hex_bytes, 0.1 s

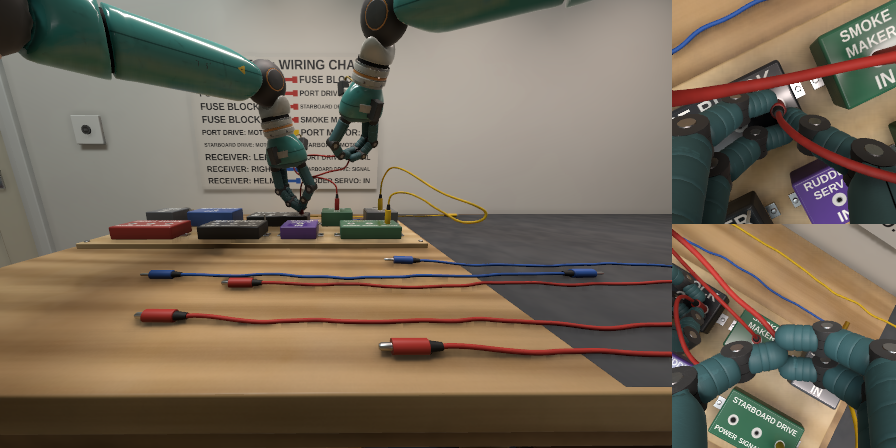R 27 -33 510, -19 82 54, 83 -16 54, 0, tips 0 -6 129, 12 3 130, -12 3 131. L -80 66 503, 19 95 26, 88 -5 -48, 0, tips 0 6 143, 12 -13 147, -12 1 143. Base. Head 0 13. Camera 125, 0 22 98, 100 0 0

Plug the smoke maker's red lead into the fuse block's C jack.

800800800800800800FFF800800800800800800800800800805801806800800800E9C80087C82780079981A80079A81A800800800800800
